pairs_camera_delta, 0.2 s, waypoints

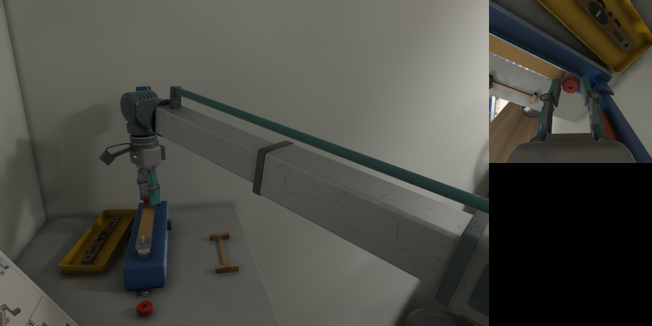R -241 84 887, 1 95 30, -67 -22 71, 35. Base. Camera 458, -1 -95 -30

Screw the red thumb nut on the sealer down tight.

position x=+0 y=+0 z=+0 rotation rx=+0.0 ry=-0.8 rz=-0.3 grip=-20 | base forward=+0 left=+0 turn_left=+0.0
